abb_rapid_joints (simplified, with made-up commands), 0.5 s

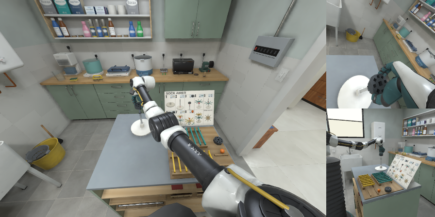R joints 71 -3 36 12 -73 -20, 728 -157 239, -1 1 -100, 92 39 0, 55, tips 15 12 124, 24 81 125, 6 81 125, -10 43 56, -22 42 51. Torso joints 455. Base. Camera 72 -40 692, 72 -34 -60, -43 -90 0
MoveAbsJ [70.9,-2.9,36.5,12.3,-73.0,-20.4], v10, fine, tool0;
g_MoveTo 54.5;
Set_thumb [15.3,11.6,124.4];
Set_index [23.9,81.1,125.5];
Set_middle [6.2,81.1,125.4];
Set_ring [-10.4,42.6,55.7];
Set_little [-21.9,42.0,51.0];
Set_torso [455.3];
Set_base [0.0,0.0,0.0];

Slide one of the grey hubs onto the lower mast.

MoveAbsJ [70.3,-2.8,35.5,12.5,-71.4,-20.8], v30, fine, tool0;
g_MoveTo 40.1;
Set_thumb [15.7,23.5,123.4];
Set_index [22.8,74.6,125.0];
Set_middle [6.1,75.2,124.3];
Set_ring [-10.6,42.9,55.4];
Set_little [-21.1,41.1,51.5];
Set_base [0.2,0.0,0.0];
